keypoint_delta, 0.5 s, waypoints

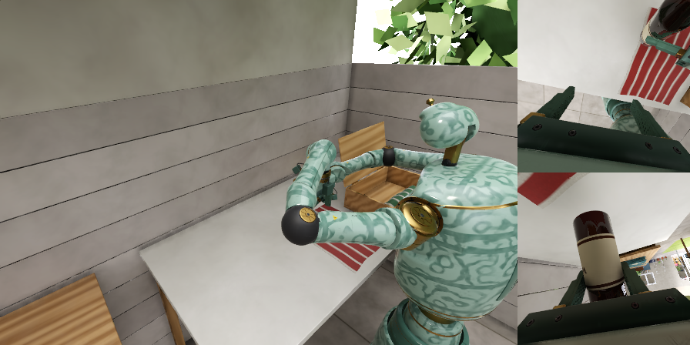R 151 645 961, -73 58 -36, 44 -1 -90, 59. L 179 533 776, 1 100 1, 76 -1 65, 100. Base. Camera 827, -2 44 90, 100 5 0

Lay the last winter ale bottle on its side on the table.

R533432493595581524598582548 L500500500 B500500500
